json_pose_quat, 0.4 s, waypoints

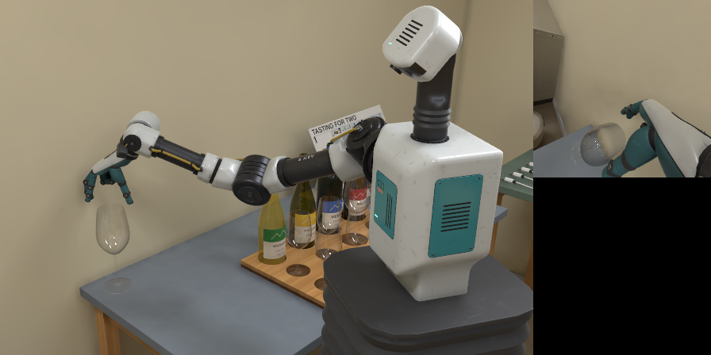R 555 -617 270, 0 0 -100, 89 -46 0, 96, tips 15 -9 124, 24 103 125, 6 103 125, -10 41 66, -22 39 59. Base. Camera 589 993 989, -25 -89 -39, -96 27 0
{"arm": {"position": [0.555, -0.617, 0.270], "rotation": [0.000, -0.853, -0.522, 0.000], "gripper": 0.096, "thumb": [0.015, -0.009, 0.124], "index": [0.024, 0.103, 0.125], "middle": [0.006, 0.103, 0.125], "ring": [-0.010, 0.041, 0.066], "little": [-0.022, 0.039, 0.059]}, "base": [0.000, 0.000, 0.000]}

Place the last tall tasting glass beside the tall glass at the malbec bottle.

{"arm": {"position": [0.555, -0.618, 0.226], "little": [-0.022, 0.040, 0.058]}}
